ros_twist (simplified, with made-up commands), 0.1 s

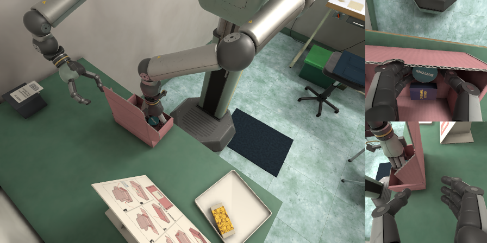R 656 -212 944, -7 73 -68, 100 4 -5, 61, tips 0 -40 145, 23 38 146, 0 38 146, -23 39 146. L 524 -13 801, 0 0 -100, -6 100 0, 59, tips 0 39 145, 23 -28 146, 0 -38 146, -23 -32 146. Base. Camera 867 364 1577, -46 -30 -84, -63 78 7

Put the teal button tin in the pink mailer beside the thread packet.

right_twist: {linear: {x: 0.000, y: 0.000, z: 0.000}, angular: {x: 0.00, y: 0.00, z: 0.00}}
right_gripper: {position: 0.061}
right_thumb: {thumb_x: 0.000, thumb_y: 0.000, thumb_z: 0.000}
right_index: {index_x: 0.000, index_y: 0.000, index_z: 0.000}
right_middle: {middle_x: 0.000, middle_y: 0.000, middle_z: 0.000}
right_ring: {ring_x: 0.000, ring_y: 0.000, ring_z: 0.000}
left_twist: {linear: {x: 0.000, y: 0.000, z: 0.000}, angular: {x: 0.00, y: 0.00, z: 0.00}}
left_gripper: {position: 0.067}
left_thumb: {thumb_x: 0.000, thumb_y: -0.014, thumb_z: -0.004}
left_index: {index_x: 0.000, index_y: -0.023, index_z: -0.005}
left_middle: {middle_x: 0.000, middle_y: 0.000, middle_z: 0.000}
left_ring: {ring_x: 0.000, ring_y: -0.013, ring_z: -0.005}
cmd_vel: {linear: {x: 0.000, y: 0.000}, angular: {z: 0.00}}
